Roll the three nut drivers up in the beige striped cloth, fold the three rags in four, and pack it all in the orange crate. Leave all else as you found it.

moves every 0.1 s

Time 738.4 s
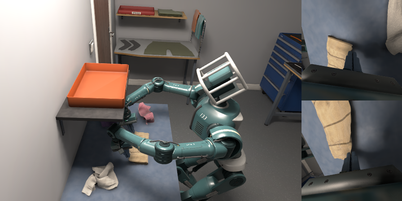C535 R489750512533594494406533497003e526688566 L485747461533594508406533501001e528686413

R488503500 L488504499
R489502499 L489503500
R489502500 L490501500499501500500
R491501500 L491500500
R494500500 L494501499
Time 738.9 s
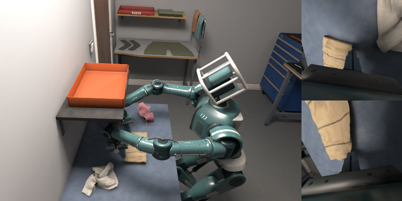C535 R483751512533594494406533497003e525690560 L479749461533594507406533502001e527688420

hold
R500500500 L500500500
hold
hold
hold
R500505500500500497500 L500505500500500497500
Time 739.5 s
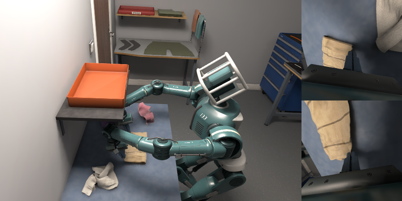C535 R483751512533594494406533497003e525690560 L479749461533594507405533502001e526689421

R501510500500500494500 L501510500500500494500
R503512500500499493500 L503512500500500493500
R505510500501499493500 L505510500500500494500
R507508499501500494500 L507509500500501495500
R507507500500500496500 L508507500500501495500
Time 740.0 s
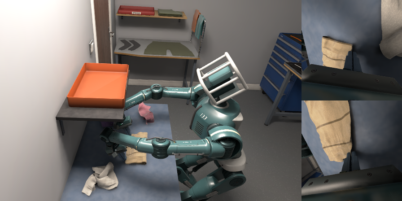C535 R485756512544590495410544496003e524695553 L481754461543590507410543502001e526694427

R504504500 L505504500
R502501500500500499500
L500500500
hold
R500500500500500500517 L500500500500500500518
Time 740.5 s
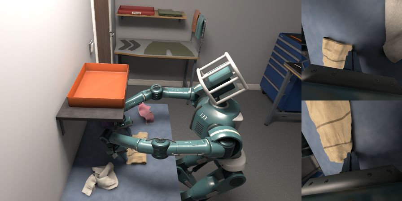C535 R486757512546589494411546496003e524696554 L482755461545589507411545502001e526695427

hold
hold
hold
hold
hold
